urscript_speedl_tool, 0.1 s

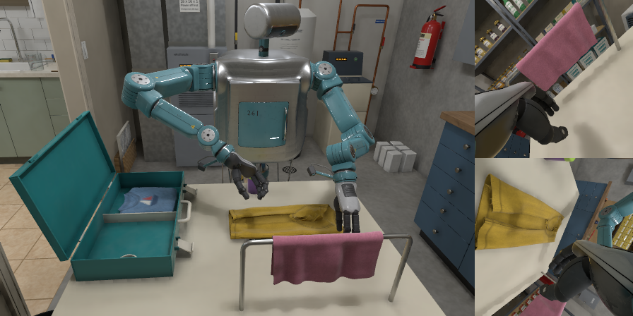R 53 516 791, 28 49 -82, 86 25 44, 34, tips 15 22 125, 21 71 125, 4 72 126. L 302 574 696, 1 99 -14, -8 14 99, 34, tips 15 -22 124, 21 -71 125, 4 -71 126. Base. Camera 1477, 1 45 89, 100 -1 0

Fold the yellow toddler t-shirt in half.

speedl(in_tool([0.141, -0.030, -0.030, 0.10, 1.08, 0.77]), a=5) # right
rq_move(163) # right
set_thumb([0.000, 0.000, 0.000]) # right
set_index([0.000, 0.000, 0.000]) # right
set_middle([0.000, 0.000, 0.000]) # right
speedl(in_tool([0.000, 0.000, 0.000, 0.00, 0.00, 0.00]), a=5) # left
rq_move(164) # left
set_thumb([0.000, 0.000, 0.000]) # left
set_index([0.000, 0.000, 0.000]) # left
set_middle([0.000, 0.000, 0.000]) # left
set_base([0.000, 0.000, 0.00])
